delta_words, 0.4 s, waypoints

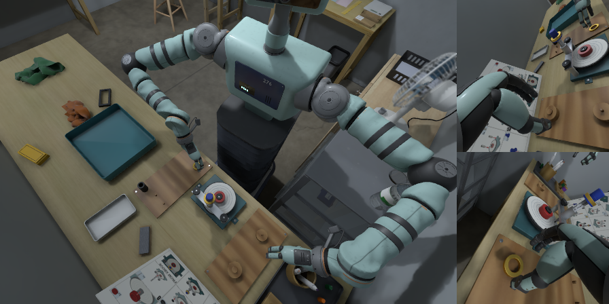R -96 791 378, 0 100 0, 49 0 -87, 61, tips 13 2 104, 18 76 105, 3 76 105. L 181 654 22, -17 99 2, 98 17 -9, 41, tips 12 -12 105, 17 -66 105, 3 -66 105. Base. Camera 850, 4 88 47, 100 -5 0

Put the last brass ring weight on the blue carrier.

R down 15 tipaway 0 close 18t500511500i500489500m500489500 L right 0 tipaway 0i500499500m500500500 B500500500
